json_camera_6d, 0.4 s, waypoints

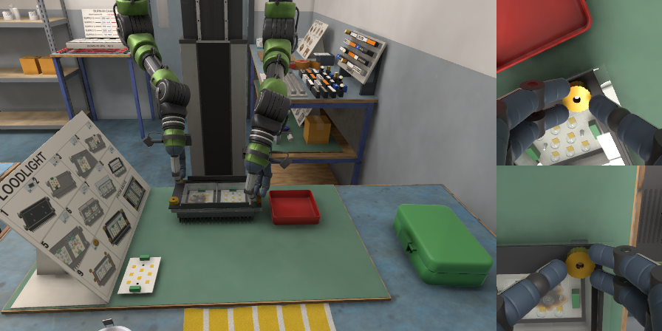R -204 32 936, -1 87 50, -11 -50 86, 17, tips 0 -18 145, 12 16 146, -12 15 146. L 23 77 857, -2 86 50, -46 44 -77, 15, tips 0 16 144, 12 -16 146, -12 -15 146. Base. Camera 1347, 1 -87 -50
{"right": {"position": [-0.204, 0.032, 0.936], "rotation": [-0.994, 0.043, -0.100, -0.108, -0.499, 0.860], "gripper": 0.017, "thumb": [0.000, -0.018, 0.145], "index": [0.012, 0.016, 0.146], "middle": [-0.012, 0.015, 0.146]}, "left": {"position": [0.023, 0.077, 0.857], "rotation": [0.888, 0.243, -0.390, -0.459, 0.439, -0.772], "gripper": 0.015, "thumb": [0.000, 0.016, 0.144], "index": [0.012, -0.016, 0.146], "middle": [-0.012, -0.015, 0.146]}, "base": [0.000, 0.000, 0.000]}

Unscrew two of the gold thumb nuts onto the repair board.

{"right": {"position": [-0.204, 0.022, 0.931], "rotation": [-0.837, -0.281, 0.469, 0.547, -0.419, 0.725], "gripper": 0.024, "thumb": [0.000, -0.021, 0.145], "index": [0.012, 0.021, 0.146], "middle": [-0.012, 0.021, 0.146]}, "left": {"position": [0.023, 0.067, 0.853], "rotation": [0.394, 0.464, -0.793, -0.919, 0.195, -0.343], "gripper": 0.025, "thumb": [0.000, 0.021, 0.145], "index": [0.012, -0.021, 0.147], "middle": [-0.012, -0.021, 0.147]}, "base": [0.000, 0.000, 0.000]}
